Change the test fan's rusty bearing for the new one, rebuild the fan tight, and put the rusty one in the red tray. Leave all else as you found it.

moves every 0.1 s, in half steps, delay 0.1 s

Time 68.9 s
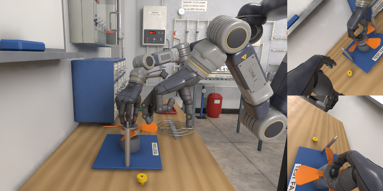C512 R489562423500600501442500419032t515524624i524571626m506571626r490542559l478541553e549501507 L516542369500600500596500473084t515503625i524404626m506404625r490460566l479461559e585546385

R501498499500580500500r500500503e512552478
R500498500500584500500m500499500r500500502l500500502
R499498499500592500500r500500502
R499498499501604501500r500500502e479516426
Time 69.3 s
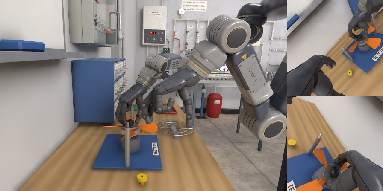C512 R489562422501600500406500466033t515523624i524571626m506571626r490541564l478540558e550510500 L516542369500600500596500473084t515503625i524404626m506404625r490460566l479461559e585546385

R499500499501614501500r500500502l500500501
R497498500501618501500e474500388
R500500500501620499500
R501498501501620499500t500501500i500498500m500498500l501499501e488482370
